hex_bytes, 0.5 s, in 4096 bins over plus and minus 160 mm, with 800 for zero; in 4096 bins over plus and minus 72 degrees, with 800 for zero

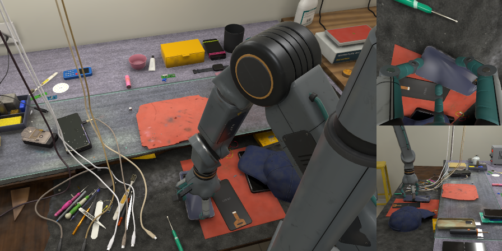R 33 819 487, -7 100 2, -19 -3 98, 74, tips 0 -44 146, 40 22 146, -40 22 146. Camera 1577, 0 72 69, 100 0 0

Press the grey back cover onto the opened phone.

81380982D8327A4803954800800800800800800800800800
